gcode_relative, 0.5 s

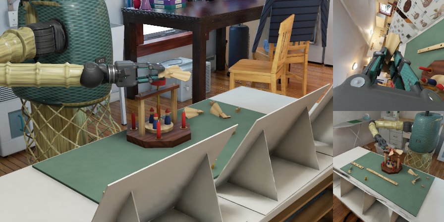R 700 -188 273, 59 81 -4, -1 -3 -100, 21. Base. Camera 1743 -1377 702, -61 72 -34, 77 64 -2

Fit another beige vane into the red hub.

G91 G1 X-6.5 Y11.9 Z-1.1 A0.8 B-0.1 C-0.3 S12.7
